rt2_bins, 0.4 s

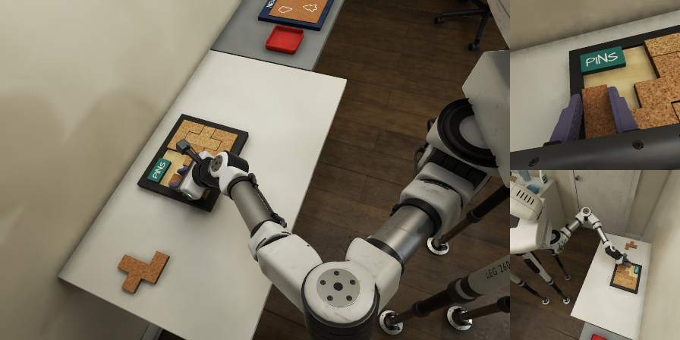R 826 -108 850, 72 -28 -63, -37 -93 -1, 34. Base. Camera 560 311 1589, 7 -51 -86, -100 1 -9

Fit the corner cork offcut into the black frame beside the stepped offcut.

0 128 128 121 128 128 128 187 128 128 128
